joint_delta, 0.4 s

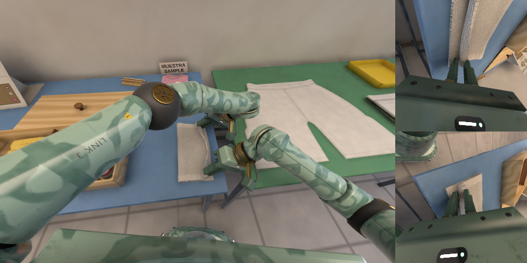R joints 38 34 -50 126 97 -91 -97, 339 -22 33, -13 65 -75, -13 73 67, 14. L joints 95 -23 -125 44 -138 122 29, 541 13 29, 16 66 -73, -13 75 65, 14. Torso joints 261. Base. Head 4 54. Camera 172 5 486, 59 4 -81, 7 -100 0

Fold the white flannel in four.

R511507495504504489513500 L502500511502501492511500 B500500500 E499500
